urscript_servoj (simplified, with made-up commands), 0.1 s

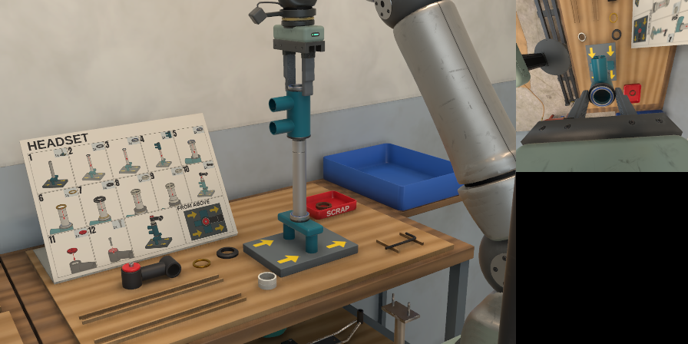R joints -15 26 -28 66 11 91 80, 588 -27 371, 0 0 -100, 100 -1 0, 48. Torso joints 475. Camera -395 664 581, 82 -49 -30, -52 -85 -3
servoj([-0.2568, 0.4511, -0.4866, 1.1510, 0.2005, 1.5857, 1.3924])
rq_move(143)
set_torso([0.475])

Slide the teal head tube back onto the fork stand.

servoj([-0.2580, 0.4500, -0.4862, 1.1614, 0.2003, 1.5761, 1.3921])
rq_move(168)
